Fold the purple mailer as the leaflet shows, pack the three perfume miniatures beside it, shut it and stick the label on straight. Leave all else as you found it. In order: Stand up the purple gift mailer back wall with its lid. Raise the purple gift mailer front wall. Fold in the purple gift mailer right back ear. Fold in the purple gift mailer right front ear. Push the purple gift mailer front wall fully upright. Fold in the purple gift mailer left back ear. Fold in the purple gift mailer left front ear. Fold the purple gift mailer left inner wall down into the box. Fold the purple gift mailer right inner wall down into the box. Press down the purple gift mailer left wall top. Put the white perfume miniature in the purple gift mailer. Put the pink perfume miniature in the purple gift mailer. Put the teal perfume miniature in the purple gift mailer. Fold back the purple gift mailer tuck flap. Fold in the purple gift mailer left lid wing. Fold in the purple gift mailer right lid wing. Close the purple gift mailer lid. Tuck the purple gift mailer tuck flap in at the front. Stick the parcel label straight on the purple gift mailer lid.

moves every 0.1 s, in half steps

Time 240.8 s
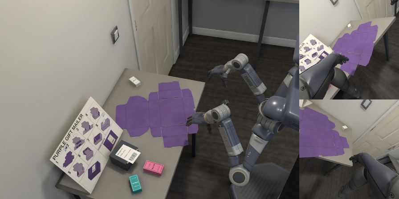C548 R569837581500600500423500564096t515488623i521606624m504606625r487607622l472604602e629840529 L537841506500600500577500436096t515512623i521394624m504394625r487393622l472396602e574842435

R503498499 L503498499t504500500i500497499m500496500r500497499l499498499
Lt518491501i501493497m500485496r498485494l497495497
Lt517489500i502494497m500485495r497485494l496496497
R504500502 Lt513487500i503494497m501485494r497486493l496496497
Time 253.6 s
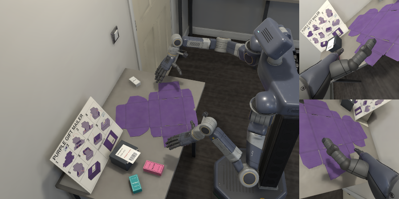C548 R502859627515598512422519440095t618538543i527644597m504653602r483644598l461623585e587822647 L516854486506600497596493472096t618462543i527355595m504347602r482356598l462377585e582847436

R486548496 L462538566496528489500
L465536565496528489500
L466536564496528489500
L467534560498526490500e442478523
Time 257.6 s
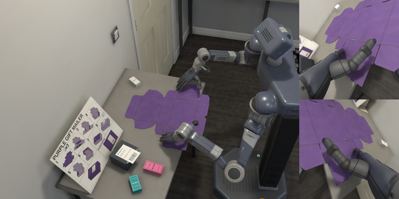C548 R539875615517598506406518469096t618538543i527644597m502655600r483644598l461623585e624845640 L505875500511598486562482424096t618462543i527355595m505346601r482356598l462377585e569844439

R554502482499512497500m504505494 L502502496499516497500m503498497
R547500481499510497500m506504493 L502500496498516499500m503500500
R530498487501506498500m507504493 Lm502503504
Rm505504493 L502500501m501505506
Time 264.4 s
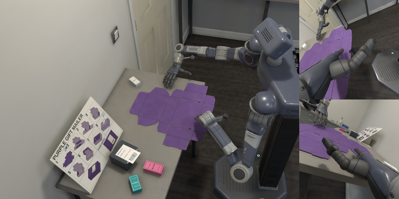C548 R511883632500591458449464422095t618538543i527644597m504653602r483644598l461623585e588833641 L550872523511599490512489401096t618462543i527355595m504346602r482356598l462377585e579851442

R511496500500504500500 L502516496499502502500
R513496501 L498524499499508506500
L492524499500514511500
L486522496500518515500
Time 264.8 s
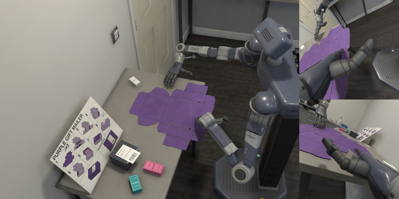C548 R513883632499591458447464423095t618538543i527644597m504653602r483644598l461623585e590834641 L549876523506599489506489401096t618462543i527355595m505346601r482356598l462377585e581852442

L482520496499520517500
R497500488 L486516498500516515500m499502502
R487500464 Lm498503503
R481500444500498500500e495508491 L499502497m497503503r501499499
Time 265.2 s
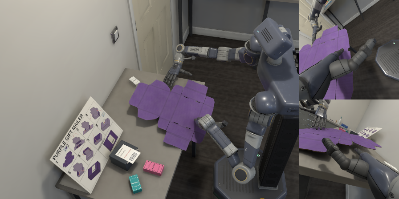C548 R511883629499591458447464423095t618538543i527644597m504653602r483644598l461623585e590835640 L545880523495599489497489401096t618462543i527355595m505347602r482356598l462377585e581851440

R479500438500496500500 Lm497503503
R479500438500496500500
R479502438
R482500451500498500500 L504494502501494498500m499502503
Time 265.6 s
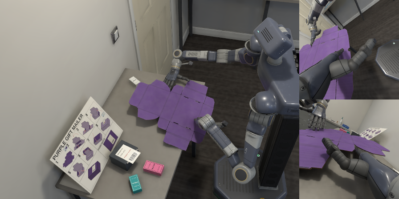C548 R507884616500591458449464422095t618538543i527644597m504653602r483644598l461623585e589838637 L545880523495599490497489401096t618462543i527355595m504347602r483355597l462377585e581851440

R493498475 L512478507504480491500m499501502r499501500e498504504
R501498494 L513472521511470490500m500500501e510514513
L502482540519464497500m501499499e530526526
Rm501500499 L491498555522460505500m501499498
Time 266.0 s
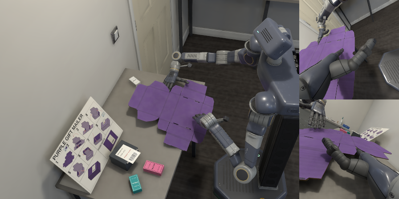C548 R505884612501591458450464421095t618538543i527644597m504653602r483644598l461623585e588838637 L546876528501600498516497401096t618462543i527355595m503347604r482356597l462377585e585854443

L484508561523460508500m501497496
Rm501501498 L482512562525460509500m501495494
Rm500502498 L482514562526460509500
Rm499501500 L482514562525462509500m500497496
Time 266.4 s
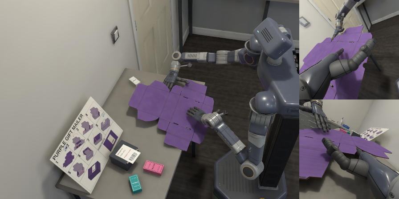C548 R506884612501591458450464421095t618538543i527644597m505653601r483644598l461623585e588838637 L542878540495599512541513410096t618462543i527355595m504346601r482356597l462377585e596861452

Rm499498503 L483516558523464508500m500500499
Rm499498503 L487522549519470506500
R501498498m499498503 L492526534514478504500m500498497
Ri500501499m500500499 L497530521507486499500
